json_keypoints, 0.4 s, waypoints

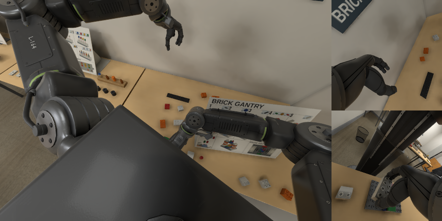R 212 54 872, 0 -1 -100, -99 10 0, 58, tips 12 4 105, 19 74 106, 5 75 105, -8 35 47, -18 35 42. L 511 310 1125, 0 0 -100, -98 18 0, 45, tips 12 -10 104, 20 -68 105, 5 -68 105, -8 -34 55, -18 -33 50. Base. Camera 105 41 1416, 38 29 -88, 61 -79 0
{"right": {"points": [212.3, 54.3, 992.3, 251.4, 49.6, 872.4, 173.6, 57.6, 872.2], "thumb": [12.5, 3.6, 104.5], "index": [19.4, 74.4, 105.6], "middle": [5.2, 74.7, 105.2], "ring": [-8.1, 35.5, 46.7], "little": [-18.5, 35.4, 42.5]}, "left": {"points": [511.4, 310.4, 1245.3, 479.4, 315.7, 1125.3, 543.0, 304.3, 1125.2], "thumb": [12.3, -10.5, 104.5], "index": [19.9, -67.7, 104.8], "middle": [5.3, -67.5, 104.9], "ring": [-8.3, -34.2, 55.1], "little": [-18.0, -33.0, 50.0]}, "base": [0.0, 0.0, 0.000]}

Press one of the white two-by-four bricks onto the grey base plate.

{"right": {"points": [211.0, 56.4, 950.2, 242.0, 62.0, 830.1, 179.9, 48.9, 830.2], "thumb": [13.9, 25.7, 102.5], "index": [18.7, 62.9, 105.5], "middle": [5.0, 63.2, 103.9], "ring": [-8.2, 35.6, 46.6], "little": [-18.2, 35.5, 42.4]}, "left": {"points": [511.1, 311.0, 1245.3, 478.9, 316.4, 1125.3, 542.8, 304.8, 1125.2], "thumb": [12.1, -10.5, 104.5], "index": [19.9, -67.9, 104.8], "middle": [5.2, -67.9, 104.9], "little": [-17.3, -33.1, 49.6]}, "base": [-0.2, 0.1, 0.000]}
